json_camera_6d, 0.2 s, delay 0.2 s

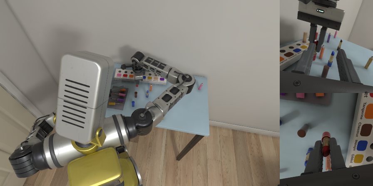R -17 -75 1124, -3 55 84, -17 -83 53, 14. L -116 -53 1046, 94 -26 20, 33 79 -51, 40. Base. Camera 999, 3 -55 -84
{"right": {"position": [-0.017, -0.075, 1.124], "rotation": [-0.985, 0.125, -0.118, -0.169, -0.829, 0.534], "gripper": 0.014}, "left": {"position": [-0.116, -0.053, 1.046], "rotation": [0.028, -0.551, -0.834, 0.331, 0.792, -0.513], "gripper": 0.040}, "base": [0.000, 0.000, 0.000]}

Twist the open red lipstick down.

{"right": {"position": [-0.038, -0.084, 1.072], "rotation": [-0.553, 0.688, -0.470, -0.833, -0.480, 0.277], "gripper": 0.010}, "left": {"position": [-0.116, -0.052, 1.046], "rotation": [0.028, -0.551, -0.834, 0.332, 0.792, -0.513], "gripper": 0.040}, "base": [0.000, 0.000, 0.000]}
